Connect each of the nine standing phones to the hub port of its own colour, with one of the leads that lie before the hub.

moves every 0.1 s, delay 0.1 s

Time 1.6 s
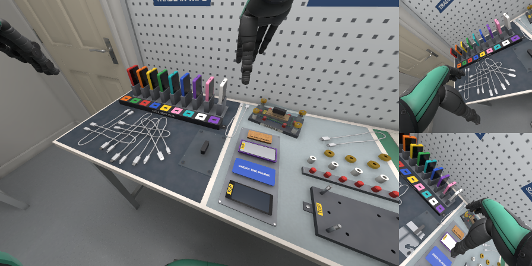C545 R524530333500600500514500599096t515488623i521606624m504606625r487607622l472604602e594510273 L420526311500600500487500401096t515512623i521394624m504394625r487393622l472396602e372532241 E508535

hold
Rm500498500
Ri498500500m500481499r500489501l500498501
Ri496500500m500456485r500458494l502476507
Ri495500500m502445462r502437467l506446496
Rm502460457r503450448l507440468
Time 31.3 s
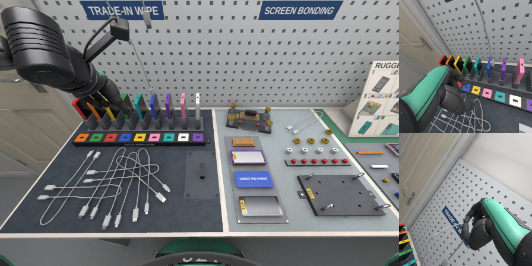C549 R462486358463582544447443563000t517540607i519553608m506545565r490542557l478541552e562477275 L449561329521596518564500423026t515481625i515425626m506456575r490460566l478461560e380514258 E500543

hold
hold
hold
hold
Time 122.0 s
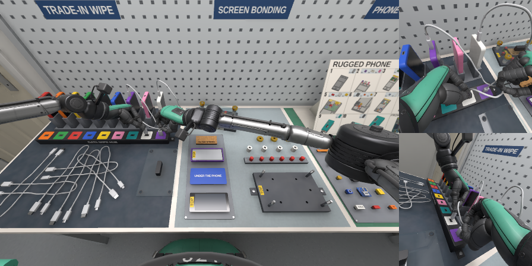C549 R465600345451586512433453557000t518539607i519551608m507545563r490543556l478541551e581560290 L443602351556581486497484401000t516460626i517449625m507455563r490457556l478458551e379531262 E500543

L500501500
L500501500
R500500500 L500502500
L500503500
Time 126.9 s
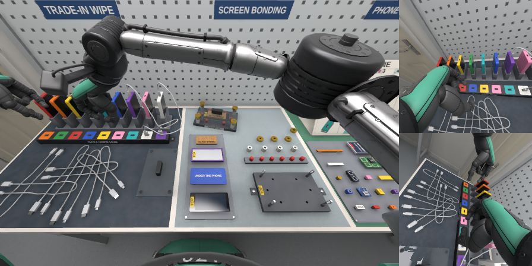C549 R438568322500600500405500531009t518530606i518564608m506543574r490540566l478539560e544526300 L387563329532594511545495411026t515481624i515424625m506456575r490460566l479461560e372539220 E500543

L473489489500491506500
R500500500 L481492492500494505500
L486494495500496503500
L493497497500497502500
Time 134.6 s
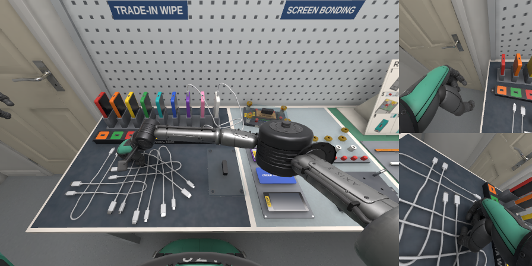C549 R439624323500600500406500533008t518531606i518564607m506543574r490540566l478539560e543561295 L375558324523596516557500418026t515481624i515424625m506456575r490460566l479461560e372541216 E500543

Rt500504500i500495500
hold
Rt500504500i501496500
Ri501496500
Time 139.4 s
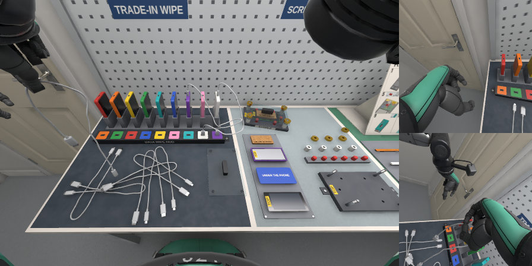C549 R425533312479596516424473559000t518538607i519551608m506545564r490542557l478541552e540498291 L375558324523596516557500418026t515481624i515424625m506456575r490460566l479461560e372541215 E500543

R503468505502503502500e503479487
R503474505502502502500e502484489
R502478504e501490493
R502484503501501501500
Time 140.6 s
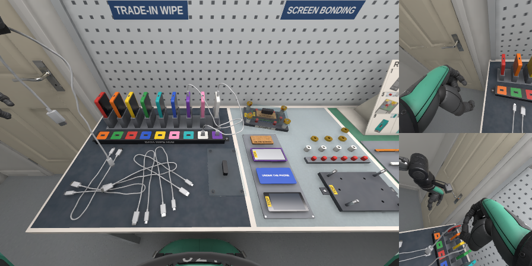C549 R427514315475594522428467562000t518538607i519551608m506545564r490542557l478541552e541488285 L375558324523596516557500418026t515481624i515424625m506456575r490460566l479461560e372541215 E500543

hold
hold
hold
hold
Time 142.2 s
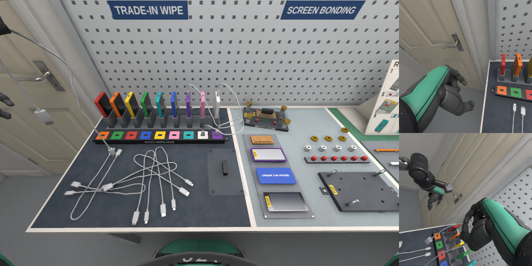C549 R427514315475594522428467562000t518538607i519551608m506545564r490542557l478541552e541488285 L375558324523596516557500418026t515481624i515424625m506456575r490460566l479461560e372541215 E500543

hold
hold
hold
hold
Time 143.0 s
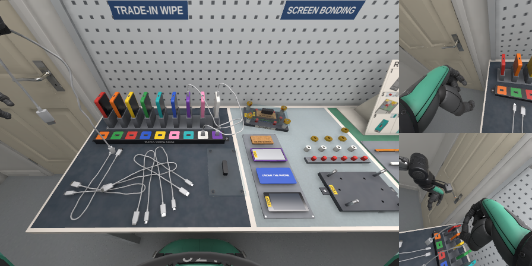C549 R427514315475594522428467562000t518538607i519551608m506545564r490542557l478541552e541488285 L375558324523596516557500418026t515481624i515424625m506456575r490460566l479461560e372541215 E500543

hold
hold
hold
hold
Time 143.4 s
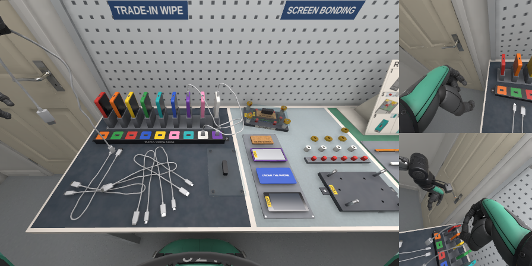C549 R427514315475594522428467562000t518538607i519551608m506545564r490542557l478541552e541488285 L375558324523596516557500418026t515481624i515424625m506456575r490460566l479461560e372541215 E500543

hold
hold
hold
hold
R502496505500501501500 L510500501
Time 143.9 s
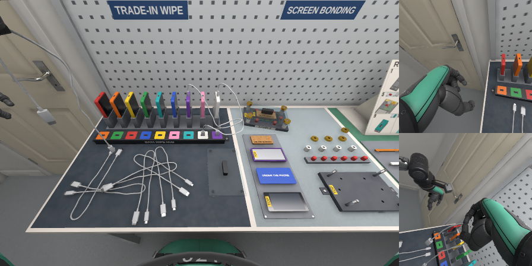C549 R427514315475594522428467562000t518538607i519551608m506545564r490542557l478541552e541488285 L375558324523596516557500418026t515481624i515424625m506456575r490460566l479461560e372541215 E500543

R505493511501502502500 L522501503500499500500
R509489518502502503500 L537501505
R512486523503503503500 L546501506500498500500
R515481530504504504500 L551502506500498500500
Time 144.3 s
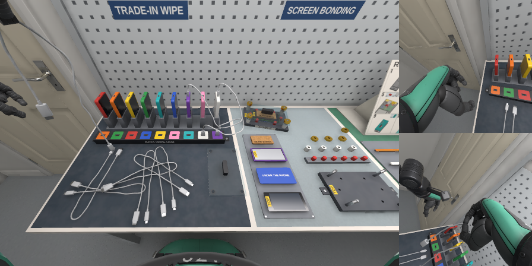C549 R429511321473593524431464563000t518538607i519551608m506545564r490542557l478541552e543489285 L385559326523596516558500418026t515481624i515424625m506456575r490460566l479461560e372540217 E500543

R517478534505504505500e512498501 L552502506500498500500
R518476538506504505500 L552502506499498500500
R517477537506504505500 L551502507500498500500
R516478536505505505500 L551502507500498500500
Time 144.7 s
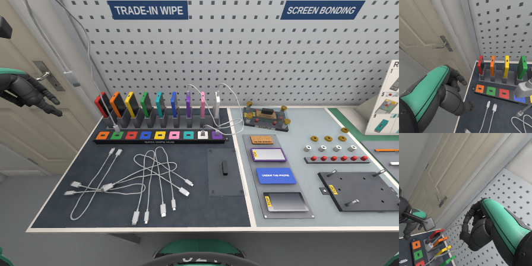C549 R436502335469589532437455563000t518538607i519551608m506545564r490542557l478541552e547488286 L406560328522596517561500420026t515481624i515424625m506456575r490460566l479461560e371535225 E500543

R515480533504504505500 L551502506
R514481529504504504500 L548501506500498500500
R513484526504503504500e504500500 L544502505
R510486521504503503500 L537501505500498500500e509485533
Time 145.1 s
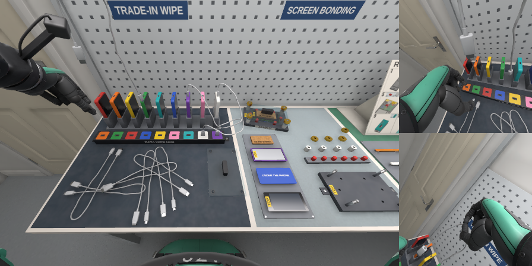C549 R442494348466585539443448564000t518538607i519551608m506545564r490542557l478541552e550490287 L426560331521596518563501422026t515481624i515424625m506456575r490460566l479461560e372529240 E500543

R508489517503502503500 L530501504e509485528
R505491511 L522500503
R504495508501501501500 L515501501
R501497504 L508500500
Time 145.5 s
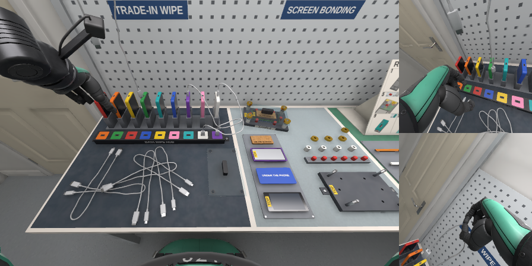C549 R445490355464583543447444563000t518538607i519551608m506545564r490542557l478541552e550490287 L438561332521596518564501423026t515481624i515424625m506456575r490460566l479461560e375524252 E500543

hold
hold
hold
L502500507500499500500
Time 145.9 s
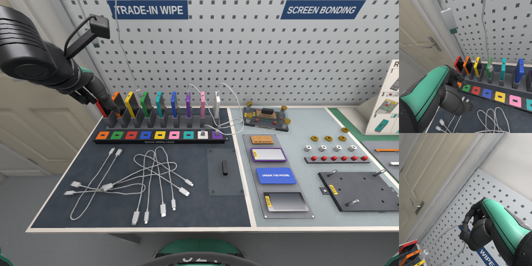C549 R445489355464583543447444564000t518538607i519551608m506545564r490542557l478541552e550490287 L439561332521596518564501423026t515481624i515424625m506456575r490460566l479461560e376523254 E500543

L505501514
L509502523500498500500
L511503528500498500500
L512503530500498500500
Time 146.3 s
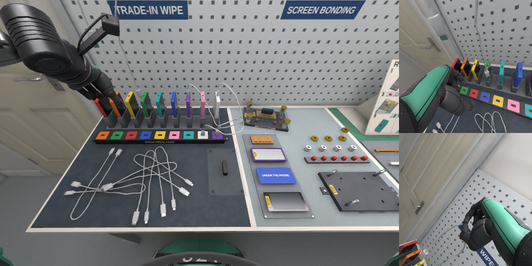C549 R445489355464583543447444564000t518538607i519551608m506545564r490542557l478541552e550490287 L442562339521596518565500424026t515481624i515424625m506456575r490460566l479461560e378522259 E500543

L511502529501498500500
L510501525501498500500e515492521
L509500521t501496500i500502500
L509500517t501494500i500504500
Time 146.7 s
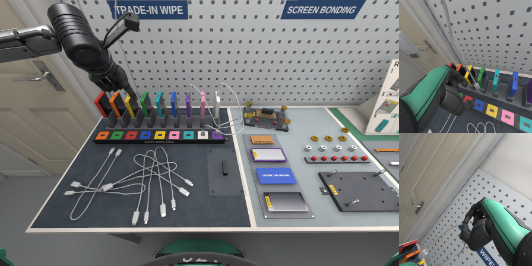C549 R445489355464583543447444564000t518538607i519551608m506545564r490542557l478541552e550490287 L446563350520596519567500426026t515481624i515425625m506456575r490460566l479461560e384519269 E500543

L508500513t500495500i500504500
L506500510t500496500i500504500
L504499507t500501500i500501500
Lt500496499i500504499m500500499r500500499l500500499
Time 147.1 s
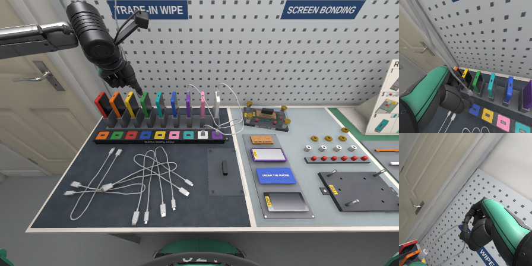C549 R445489355464583543447444564000t518538607i519551608m506545564r490542557l478541552e550490287 L449563355520596519567500426018t515475624i515429625m506456574r490460566l479461560e388518274 E500543

Lt500499500i500501500m500501500r500499500l500500501
Lt500499500i500501500m500501500r500499500l500500501
Lt500496499i500505499m500500499r500500499l500500499
Lt500499500i500501500m500499500r500501500l500500499
L499500499t500498501i500502501
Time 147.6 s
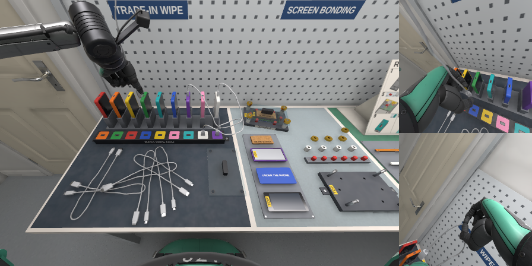C549 R445489355464583543447444564000t518538607i519551608m506545564r490542557l478541552e550490287 L450563356520596519567501426014t515474624i515432625m506457574r490459566l479461560e389518274 E500543

L498500498t500498501i500502501r500500501l500500501
Lt500497500i500504500
Lt500495500i500505500
Lt500495500i500505500
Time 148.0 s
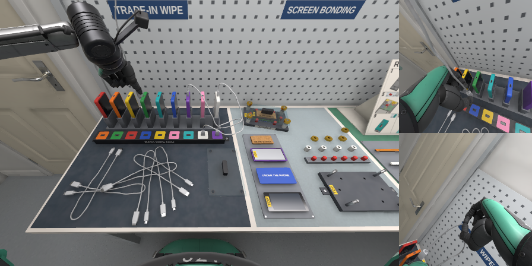C549 R445489355464583543447444564000t518538607i519551608m506545564r490542557l478541552e550490287 L449563355520596519567501426010t515471624i516434625m506456574r490460566l479461560e388518274 E500543

Li500505500
Lt499496500i500506500
Lt499496500i500505500
L500500500t500495500i501506500
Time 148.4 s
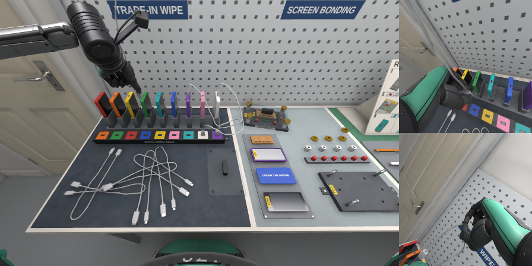C549 R445489355464583543447444564000t518538607i519551608m506545564r490542557l478541552e550490287 L449563355520596519567501426002t515466625i516441626m506456574r490460567l478461560e388518274 E500543

Lt500495500i501506500
Lt500495500i501506500
Lt500494500i501507499
Lt500492499i501507498
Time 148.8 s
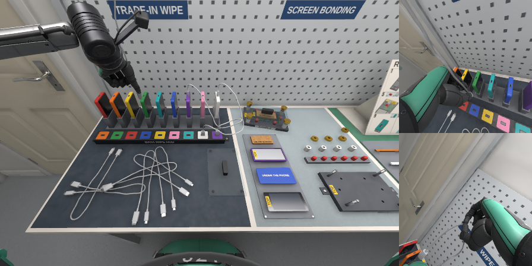C549 R445489355464583543447444564000t518538607i519551608m506545564r490542557l478541552e550490287 L449563356520596519567501426000t515461625i516446626m506456574r490460567l478461560e388518274 E500543

hold
Lt500495498i501506498r500500499
Lt501490496i502510496m500500498r500500498l500500498
Lt501485495i502515495m500500497r500500497l501500497
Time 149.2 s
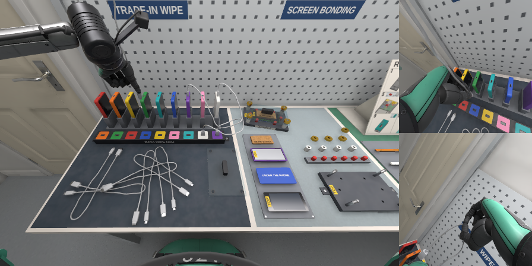C549 R445489355464583543447444564000t518538607i519551608m506545564r490542557l478541552e550490287 L449563356520596519567501426000t515460626i517447626m506456574r490460566l478461560e388518274 E500543

Lt501483494i502514495m500500497r500500497
Lm500500497r500500497l501499497
Lt501487496i502511496m500500497r500500497
Lt500490497i501508497m500500497r500500497l500500498
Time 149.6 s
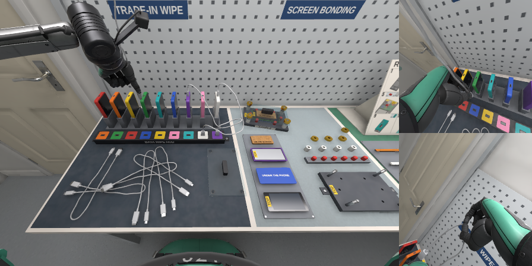C549 R445489355464583543447444564000t518538607i519551608m506545564r490542557l478541552e550490287 L449563355520596519567501426000t515461625i516448626m506456571r490460563l479461557e388518274 E500543

Lm500500497l500500498
Lr499499498l500499498
R499500500 Ll500499499
R493507504 Lr500498499
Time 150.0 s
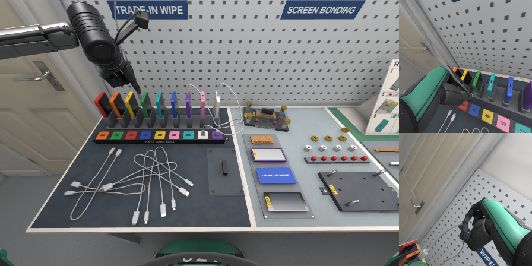C549 R445489355464583543447444564000t518538607i519551608m506545564r490542557l478541552e550490287 L449563356520596519567501426000t515462626i517448626m506456567r490460559l479460553e388518274 E500543

R484513509 L500500500500499500500r500499500
R475515515 L501500501500497500500
R473512518 L501500503500495500500
R486516514 L502499505500493500500
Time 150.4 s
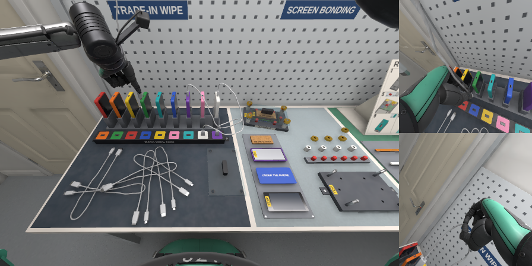C549 R438494360464583543447444564000t518538607i519551608m506545564r490542557l478541552e544493289 L449563356520596520569501428000t515462626i517448626m506456567r490458559l479459553e389518274 E500543

R502522506 L504499507501490500500
R515526500e525502506 L507499509501487501500
R519526497e528500505 L509500511501485501500
R518522497 L508501512500483501500
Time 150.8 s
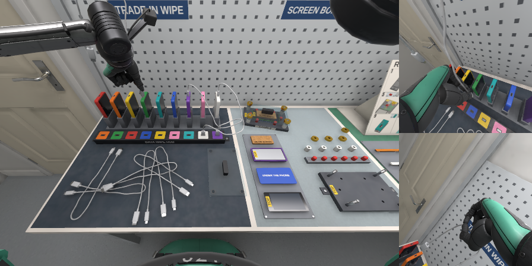C549 R439503362464583544447444563000t518538607i519551608m506545564r490542557l478541552e543496290 L451563359516596523579502439000t515462626i517448626m506456567r490458559l478459553e394517279 E500543

R513519497 L507502513501481500500
R508514498 L506504514501481500500
R505510498 L506506515501481500500e530499520
R503505499 L507507515501480501500
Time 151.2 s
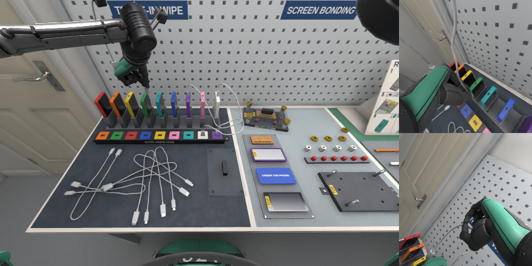C549 R444511361464583544447444563000t518538607i519551608m506545564r490542557l478541552e551497292 L453565365509596527592502461000t515462626i517448626m506456567r490458559l478459553e404517288 E500543

L508507514501480501500
L508507513501482501500
L507507513501483500500
L506506512501484500500
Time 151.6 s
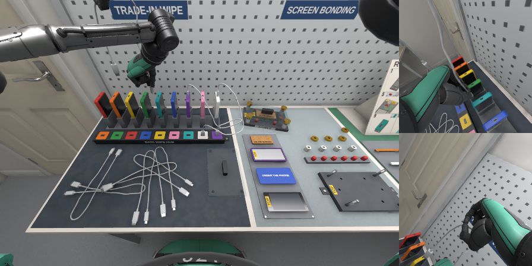C549 R444511361464583543447444564000t518538607i519551608m506545564r490542557l478541552e552497292 L456568370501596529599503487000t515462626i517448626m506456567r490458559l478459553e417518295 E500543

L505505510501486500500
L504503508501489500500
L504503506501491500500
L503502505500494501500
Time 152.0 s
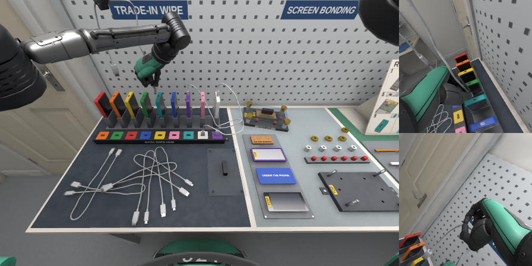C549 R444511361464583543447444564000t518538607i519551608m506545564r490542557l478541552e552497292 L458570374495595530600503506000t515462626i517448626m506456567r490458559l478459553e427521299 E500543

L502501503500496501500
hold
L500500500
hold
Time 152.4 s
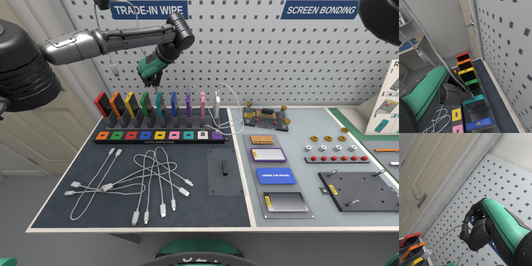C549 R444511361464583543447444564000t518538607i519551608m506545564r490542557l478541552e552497292 L459570375493595529599504511000t515462626i517448626m506456567r490458559l478459553e432522300 E500543

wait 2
R501499500500498501500t500505497i501494497 L501500500501498499500
R501499500500497501500t500507496i501493496m500500499l500501499 L501501499501496499500
R501499500500496500500r500501499 L502502499500494500500
R500499501500496500500m500500499 L502502498500493500500
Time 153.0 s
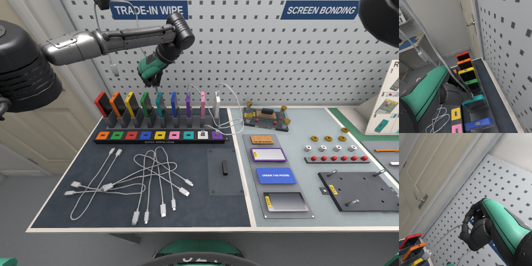C549 R444511361463582542446443562000t518538607i519551608m506545564r490542557l478541552e553498293 L459571375493595530599503514000t515462626i517448626m506456567r490458559l478459553e432522300 E500543

R500499501500496500500 L502502499500493500500
R500500500500496500500 L501503499500495499500
R501500499500495500500m500500499 L501503499500497500500
R501499500500496500500r500500499 L500503499
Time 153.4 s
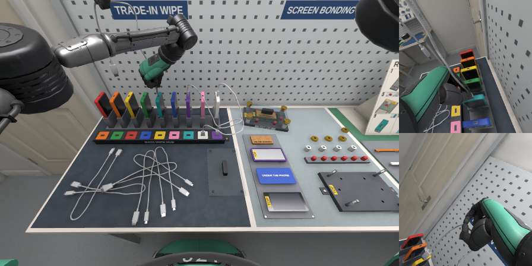C549 R444511361461583540442444559000t518538607i519551608m506545563r490543556l478542551e554499293 L459572375491595529597503522000t515462626i517448626m506456567r490458559l478459553e436523301 E500543

R500499500500497500500 L500503500
Le500497499
L500501500
L500501499
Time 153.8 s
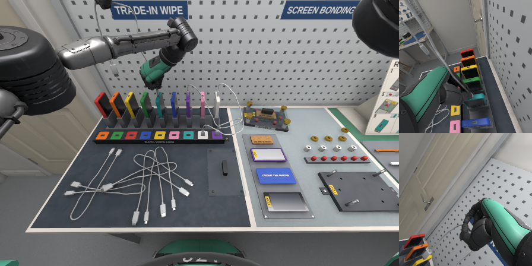C549 R444511361459583538440444557000t518538607i519551608m506545563r490543556l478542551e554501294 L459573375490595529597503523000t515462626i517448626m506456567r490458559l478459553e436524301 E500543

L500502499
L500502500
L500502500
L500503500
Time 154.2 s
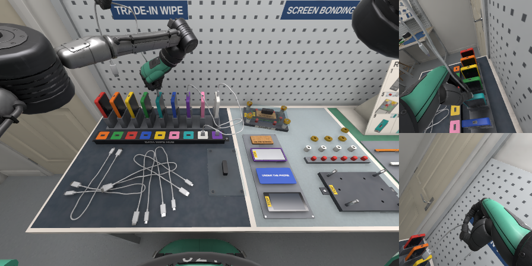C549 R444511361459583538440444557000t518538607i519551608m506545563r490543556l478542551e554501294 L459574375490595529597503523000t515462626i517448626m506456567r490458559l478459553e436524301 E500543

Lt500488497
Li502510497
Lt501486496i502511496m500500499r500499499l500500499
Lt501485495i502512495m500499498r500499498
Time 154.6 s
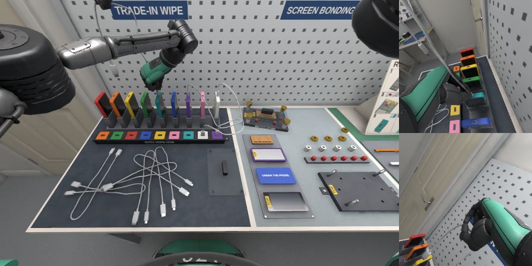C549 R444511361459583538440444557000t518538607i519551608m506545563r490543556l478542551e554501294 L459574375490595529597503523000t515461626i517448626m506456567r490458559l478459553e436524301 E500543

Lt501485495i502514495m500500497l500499498
Lt501485495i503516494m500499498r500499498
Lt501483494i503518493m500500498
L500504501t501481493i503519492
